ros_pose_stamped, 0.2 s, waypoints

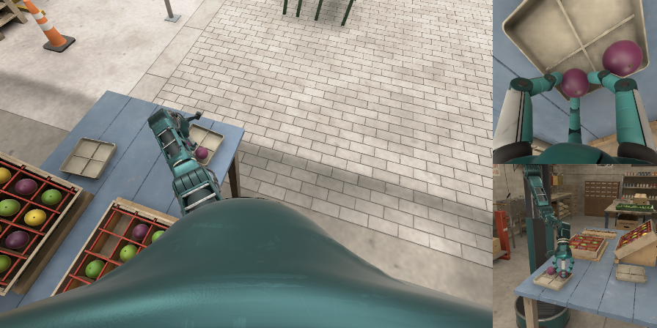R 587 244 42, 0 0 -100, -100 -5 0, 44, tips 0 -31 152, 27 16 152, -24 14 152. Base. Camera 95 -1 799, 47 -1 -88, -1 -100 0
pose: {position: {x: 0.5867, y: 0.2439, z: 0.0419}, orientation: {x: 0.724, y: -0.690, z: 0.000, w: 0.002}}
gripper: {position: 0.0440}
thumb: {thumb_x: 0.0000, thumb_y: -0.0311, thumb_z: 0.1520}
index: {index_x: 0.0274, index_y: 0.0158, index_z: 0.1524}
middle: {middle_x: -0.0244, middle_y: 0.0141, middle_z: 0.1519}
base: {forward: 0.0000, left: 0.0000, turn_left: 0.000}

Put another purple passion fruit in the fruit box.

pose: {position: {x: 0.5868, y: 0.2440, z: 0.0632}, orientation: {x: 0.724, y: -0.690, z: 0.000, w: 0.001}}
gripper: {position: 0.0290}
thumb: {thumb_x: 0.0000, thumb_y: -0.0142, thumb_z: 0.1458}
index: {index_x: 0.0052, index_y: 0.0030, index_z: 0.1427}
middle: {middle_x: -0.0054, middle_y: 0.0027, middle_z: 0.1429}
